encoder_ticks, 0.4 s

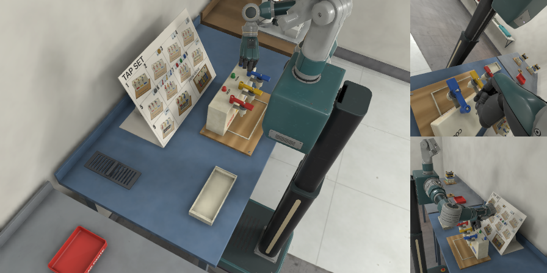R joints 58 93 -74 117 121 -81 -103, 287 -319 1021, 0 0 -100, -50 87 0, 0, tips 21 44 80, 17 50 125, 6 43 75, -10 40 67, -22 39 60. Torso joints 799. Base. Camera 11 794 2042, 22 -56 -80, -89 -45 7
2710,3110,1202,3375,3428,1124,872,0,21,44,80,17,50,125,6,43,75,-10,40,67,-22,39,60,799,0,0,2048

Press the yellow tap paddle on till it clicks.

2702,3045,1216,3462,3387,1187,1011,0,21,45,80,17,48,125,6,43,75,-10,39,66,-22,39,60,799,0,0,2048
